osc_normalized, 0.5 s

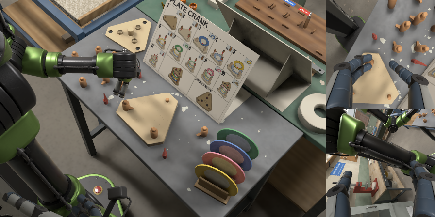R 122 -347 1420, -52 79 -32, 55 2 -84, 126, tips 0 -75 146, 12 74 147, -12 74 147. L 368 191 952, -19 14 -97, 64 77 -1, 37, tips 0 28 145, 12 -27 147, -12 -27 147. Base. Camera 228 -602 2019, 19 51 -84, 94 -35 0

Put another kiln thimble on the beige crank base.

[0.000, 0.002, 0.001, 0.000, 0.000, 0.000, -1.00, 0.000, 0.000, 0.000, 0.000, 0.000, 0.000, 0.000, 0.000, 0.000, 0.046, 0.310, -0.129, 0.020, 0.014, -0.102, 0.41, 0.000, 0.000, 0.000, 0.000, 0.000, 0.000, 0.000, 0.000, 0.000, 0.000, 0.000, 0.000]
